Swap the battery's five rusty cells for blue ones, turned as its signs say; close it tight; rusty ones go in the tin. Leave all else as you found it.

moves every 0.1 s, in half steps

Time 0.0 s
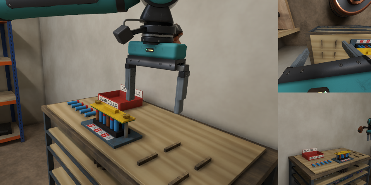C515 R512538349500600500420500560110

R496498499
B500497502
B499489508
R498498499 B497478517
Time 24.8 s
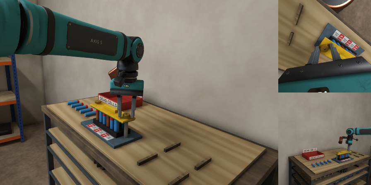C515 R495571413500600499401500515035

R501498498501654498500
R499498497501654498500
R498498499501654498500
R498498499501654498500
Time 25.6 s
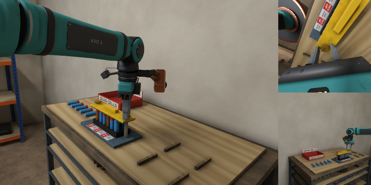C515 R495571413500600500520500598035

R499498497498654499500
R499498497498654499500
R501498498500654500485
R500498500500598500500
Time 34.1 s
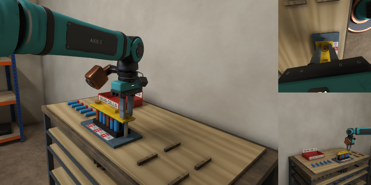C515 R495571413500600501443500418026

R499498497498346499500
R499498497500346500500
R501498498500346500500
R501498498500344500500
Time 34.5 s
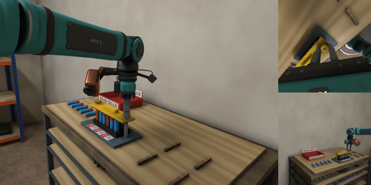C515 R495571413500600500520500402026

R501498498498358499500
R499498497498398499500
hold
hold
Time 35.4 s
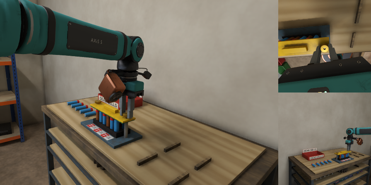C515 R495570413500600499575500434026

R499490497
R499488497
hold
R498492499
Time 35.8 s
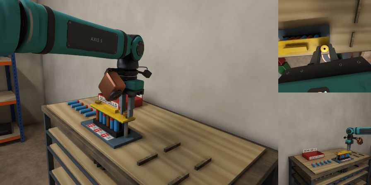C515 R495569413500600499575500434026

hold
hold
hold
R501492498
R501486498
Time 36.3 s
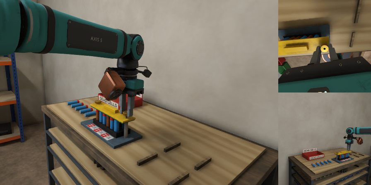C515 R495569413500600499575500434026

R501476498
R499466497502502501500
R500460500500512500500
R503458503500528500500
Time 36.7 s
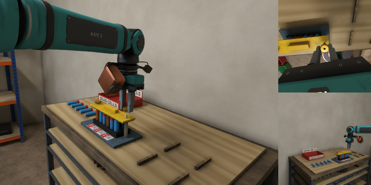C515 R495564413500600500574500432026

R510460509500558500500
R514466515500586500500
R519476519500610500500
R521484521501624498500
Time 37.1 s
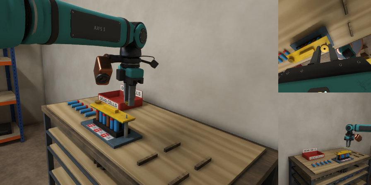C515 R497559416500600499538500407026

R522492524500630500500
R522494524501634498500
R522496524503634499500
R522498524503636499500
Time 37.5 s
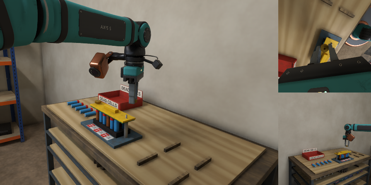C515 R501559419500600499469499405026

R522498524502636501500
R522498524502636501500
R522498524500634500500
R522498524500634500500
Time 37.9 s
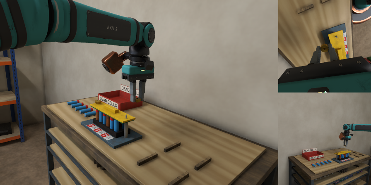C515 R504559423499600500414499449026

R522498524501634498500
R523496522501636498500
R523496522501636498500
R523500522501636498500
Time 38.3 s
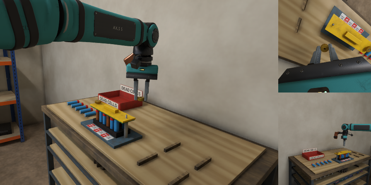C515 R508559427500600500402500518026

R522514524501634498500
R520530523501634498500
R520558523501634498500
R520584523500634500500
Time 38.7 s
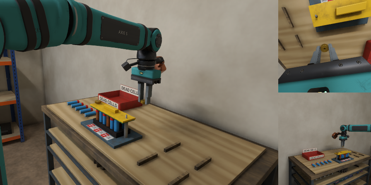C515 R512564431500600500437500577026

R520602523500628500500
R517612520500616500500
R512614514501588498500
R508610509501560498500
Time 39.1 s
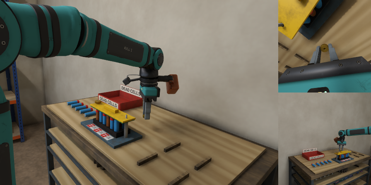C515 R514581434500600500490500599026

R503592503
R500572500500516500500
R499544497500506500500
R499522497
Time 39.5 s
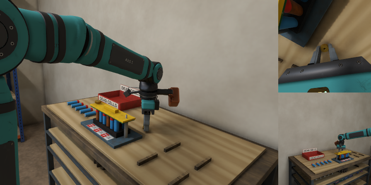C515 R515593434500600500500500600026

hold
hold
hold
hold
R498498499500500500511
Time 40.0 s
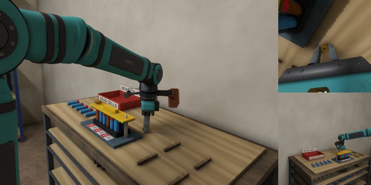C515 R515593434500600500500500600026

hold
hold
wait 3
R499474497
R496448499500502500500
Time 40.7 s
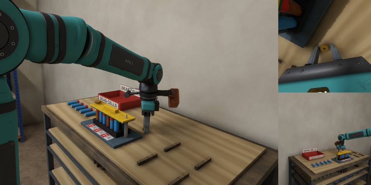C515 R515593434500600500500500600037

R487404502500510500500
R469372507500526500500
R436356518500554500500
R404360527500582500500
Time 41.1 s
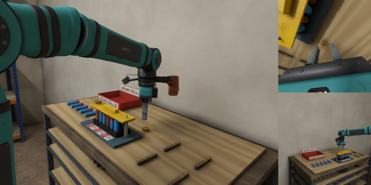C515 R511577436500600500511500599037

R378392536500602500500
R364432540500614500500
R357466542500620500500
R355486541500622500500
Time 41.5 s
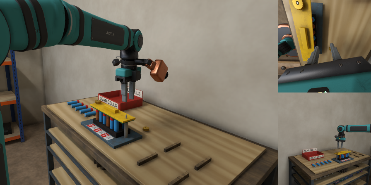C515 R493564441501600500562500578037

R355494541499622502500
R357498542499622502500
R376500537501606503500
R399500530501586503500
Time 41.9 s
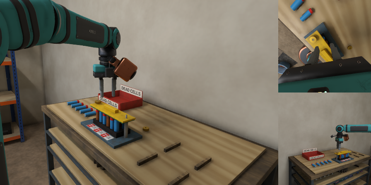C515 R471563448501600500596499526037

R434500517501556503500
R464500510499532502500
R484500504
hold
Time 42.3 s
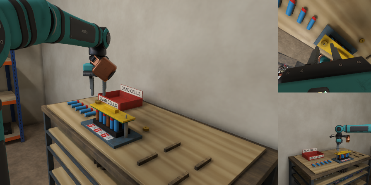C515 R463563450500600500600500502037

hold
hold
R499514497
R499530497
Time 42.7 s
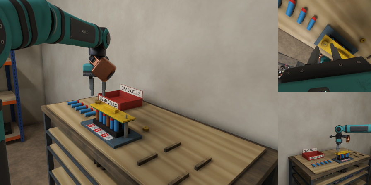C515 R463564450500600500600500501037

R499546497
R499548497
R499536497
hold
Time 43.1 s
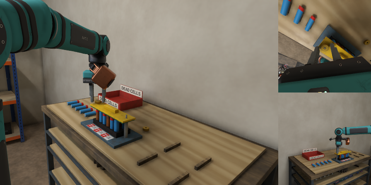C515 R463571450500600500600500501037

hold
hold
R501500498
hold
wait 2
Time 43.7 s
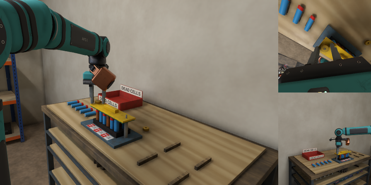C515 R463572450500600500600500502037

R499498497500486500480
R499496497500468500500
R499496497500430500500
R499496497500396500500
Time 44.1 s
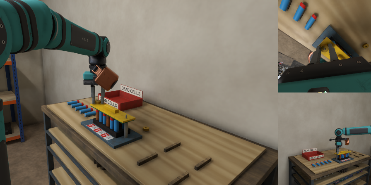C515 R463572450500600500599500515026

R499496497500368500500
R499496497500354500500
R499496497500348500500
R499496497500346500500
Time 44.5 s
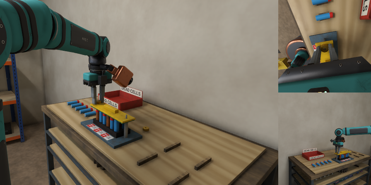C515 R463572450500600500565500576026

R499496497500346500500
R499496497500344500500
R499496497500344500500
R499496497499344502500
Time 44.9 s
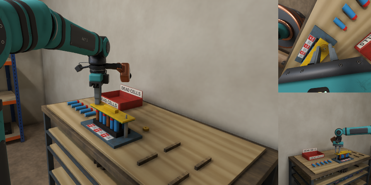C515 R463572450501600500490500599026

R499496497499346502500
R499496497500346500500
R499496497500346500500
R499496497500346500500
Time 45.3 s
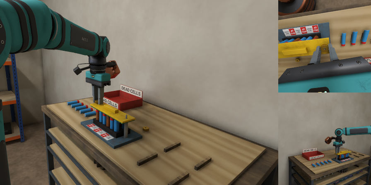C515 R463572450500600500421500561026

R499496497500346500500
R499496497500348500500
R499496497500348500500
R499496497500346500500
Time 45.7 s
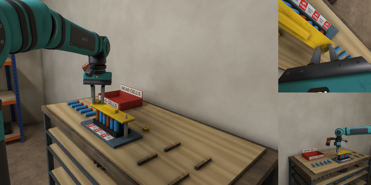C515 R463572450500600500401500485026

R499496497498346499500
R499496497498346499500
R499496497498346499500
R499496497500346500500
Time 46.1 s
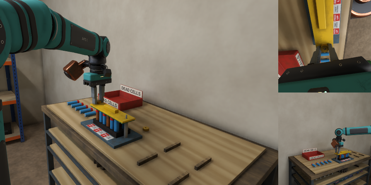C515 R463572450500600500443500418026

R499496497500346500500
R499496497500348500500
R499496497500348500500
R499496497500348500500
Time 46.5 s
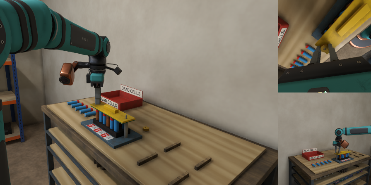C515 R463571450500600500520500402026

R499496497500346500500
R499496497500346500500
R499496497500366500500
R499496497500408500500
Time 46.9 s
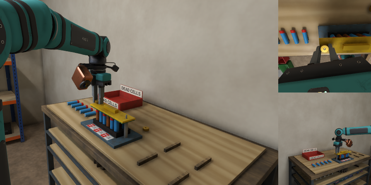C515 R463571450500600500584500445026

hold
hold
hold
hold
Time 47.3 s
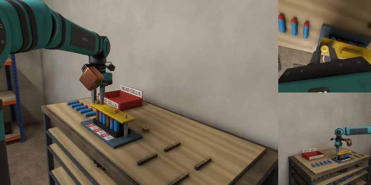C515 R463571450500600500593500464026

hold
R499496497500546500510
R499496497500592500500
R499498497500630500500
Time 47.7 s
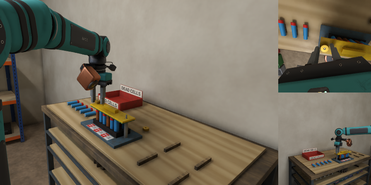C515 R463571450500600500586500450036

R500500500500646500500
R500500500500652500500
R500498500500654500500
R499498497500654500500
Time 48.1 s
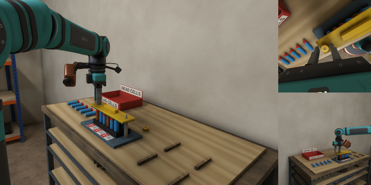C515 R463571450500600500526500404036

R499498497502654501500
R499498497502654501500
R501498498502656501500
R501496498502656501500
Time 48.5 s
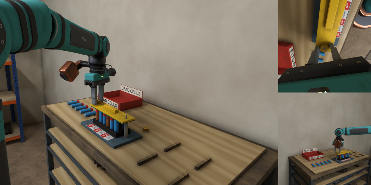C515 R463571450500600500448500415036

R501498498500654500500
R499498497500654500500
R499498497500654500500
R499498497501654498500
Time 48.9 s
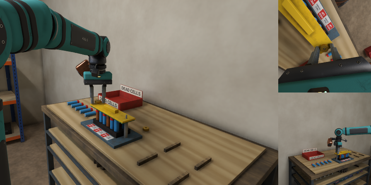C515 R463571450500600499402500480036

R501496498501654498500
R501498498501654498500
R501498498503654499500
R499498497501656498500
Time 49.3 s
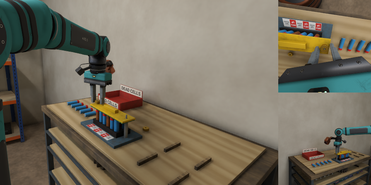C515 R463571450500600500418500557036

R499498497500656500500
R499498497500654500500
R500498500500654500500
R501498498500654500500
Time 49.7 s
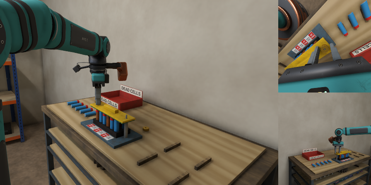C515 R463571450500600500485500599036

R501496498500654500500
R501498498500654500500
R499498497498654499484
R499498497498598499500
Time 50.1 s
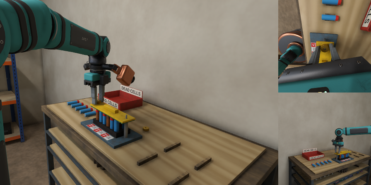C515 R463571450500600501562500579026

R499498497498510499500
R499498497500428500500
R499498497500376500492
R499498497500356500500
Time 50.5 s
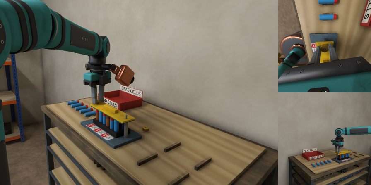C515 R463571450500600500554500584026

R499498497500348500500
R499498497500346500500
R499498497500344500500
R499498497500346500500
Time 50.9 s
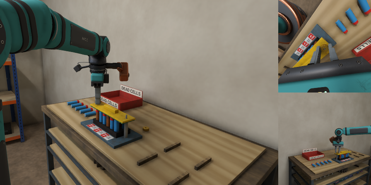C515 R463571450500600500476500597026

R499498497500346500500
R499498497500346500500
R499498497500346500500
R499498497500344500500
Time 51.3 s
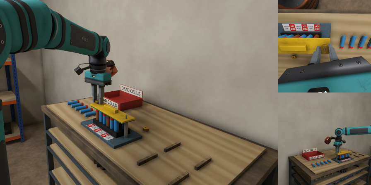C515 R463571450500600500413500550026

R499498497500344500500
R499498497500344500500
R499498497500346500500
R499498497500346500500
